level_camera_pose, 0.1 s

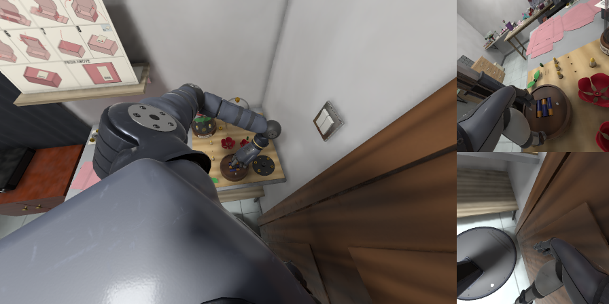R 183 729 -128, -34 90 -27, 60 43 68, 96, tips 15 -12 123, 21 106 124, 4 106 125, -13 107 122, -28 104 102. L 63 653 322, 0 100 0, 87 0 49, 58, tips 15 -9 124, 24 -81 125, 6 -84 125, -10 -40 66, -21 -39 59. Base. Head 51 60. Camera 1536, 0 87 50, 100 0 0
R546682218466590473560543568096t500500500i500500500m500500500r500500500l500500500 L516663330500600500587500549058t500500500i500500500m500500500r500500500l500500500 B500500500 E500500

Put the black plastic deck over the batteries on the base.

L524663332500600500568499574039t500489500i500507500m500512500 E499500
